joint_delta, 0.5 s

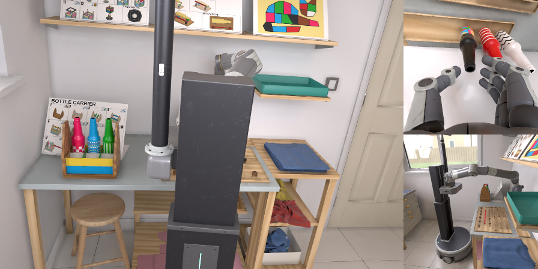R joints 28 72 58 54 -71 67 -102, 876 -27 258, 32 14 -94, -18 98 9, 44, tips 0 -35 176, 30 32 178, 0 32 178, -30 33 178. Torso joints 845. Base. Camera -971 51 814, 92 -2 -38, 1 -100 9

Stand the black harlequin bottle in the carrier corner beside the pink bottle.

R495524485500498472511501t500499500i500500500m500500500r500501500
